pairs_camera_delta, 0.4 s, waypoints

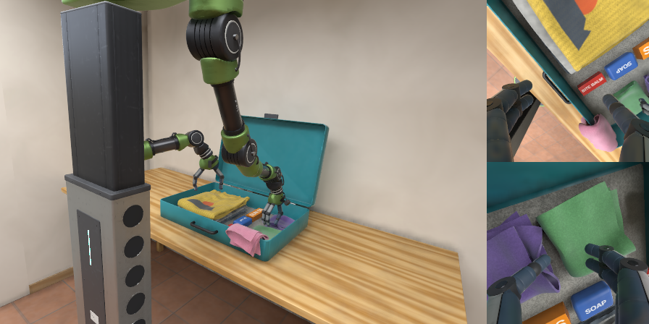R 135 287 1320, -21 98 1, -71 -14 -69, 49, tips 0 -34 146, 12 32 147, -12 33 147. L -163 115 1284, -6 97 23, 97 0 23, 99, tips 0 59 146, 12 -57 146, -12 -57 146. Base. Camera 636, 6 -97 -23

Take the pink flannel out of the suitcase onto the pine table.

R: position x=-1 y=-21 z=-8 rotation rx=-0.1 ry=-0.1 rz=+0.1 grip=+1 thumb thumb_x=+0 thumb_y=-1 thumb_z=+0 index index_x=+0 index_y=+0 index_z=+0 middle middle_x=+0 middle_y=+1 middle_z=+0 | L: position x=+0 y=+0 z=+0 rotation rx=+0.1 ry=+0.0 rz=+0.0 grip=+1 thumb thumb_x=+0 thumb_y=+0 thumb_z=+0 index index_x=+0 index_y=+0 index_z=+0 middle middle_x=+0 middle_y=+0 middle_z=+0 | base forward=+0 left=+0 turn_left=+0.0
